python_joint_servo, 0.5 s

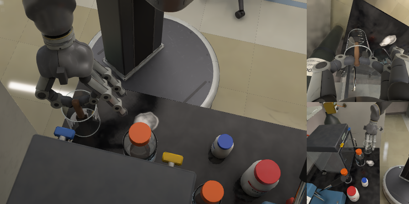R joints 76 9 -7 127 19 41 -165, 193 -450 117, 29 -18 -94, 65 76 5, 10, tips 0 -20 157, 30 99 175, 0 13 160, -30 99 175. Torso joints 651. Camera 547 -603 920, -27 31 -91, 72 70 3
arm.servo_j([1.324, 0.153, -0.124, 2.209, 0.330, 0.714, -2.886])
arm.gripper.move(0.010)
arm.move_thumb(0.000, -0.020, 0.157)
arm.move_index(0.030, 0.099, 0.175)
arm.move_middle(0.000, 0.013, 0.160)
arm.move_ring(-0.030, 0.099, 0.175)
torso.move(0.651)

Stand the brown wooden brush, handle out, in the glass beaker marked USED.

arm.gripper.move(0.019)
arm.move_thumb(0.000, -0.025, 0.158)
arm.move_index(0.030, 0.100, 0.175)
arm.move_middle(0.000, 0.018, 0.160)
arm.move_ring(-0.030, 0.100, 0.175)
